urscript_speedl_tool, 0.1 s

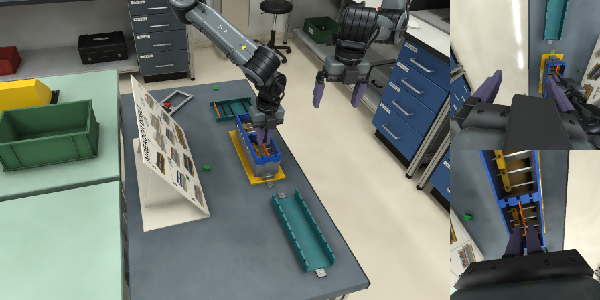R 131 666 783, 0 100 -1, 97 0 25, 13. L 301 477 721, 0 100 0, -100 0 -5, 94. Base. Camera 1631, 1 67 74, 100 -1 0

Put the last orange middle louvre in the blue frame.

speedl(in_tool([0.089, -0.023, -0.093, 0.00, 0.00, 0.00]), a=5) # right
rq_move(219) # right
speedl(in_tool([0.000, 0.000, 0.000, 0.00, 0.00, 0.00]), a=5) # left
rq_move(0) # left
set_base([0.000, 0.000, 0.00])
